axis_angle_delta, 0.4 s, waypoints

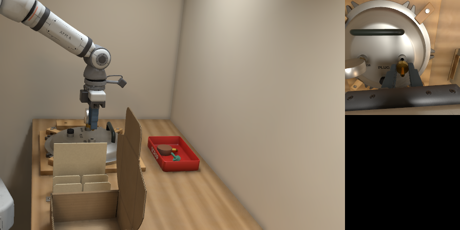R 442 -7 128, -1 -1 -100, -22 -98 1, 25. Camera -118 -1182 615, 57 76 -31, 82 -57 11

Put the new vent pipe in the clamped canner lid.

position: 0.0 0.0 -0.2; rotation: -0.16 -0.97 0.18 0.1; gripper: 0.1
